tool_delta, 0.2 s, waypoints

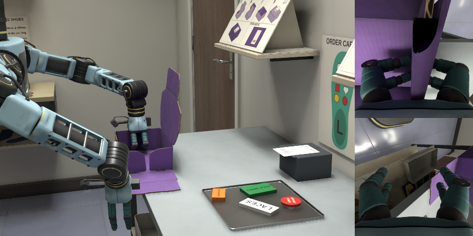R -162 525 1181, -3 78 63, -2 -63 78, 103, tips 19 -60 131, 19 59 131, -19 59 131, -19 -59 131. L -153 525 1634, 1 100 0, -22 0 97, 4, tips 19 12 106, 19 -8 105, -19 -9 105, -19 11 106. Base. Camera 1326, -1 24 97, 100 3 0

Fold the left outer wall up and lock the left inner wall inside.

R493472528477498501506t500498500i500503500m500503500r500497500 L500500508500500500496t500494494i500509492m500510491r500488490 B500500500
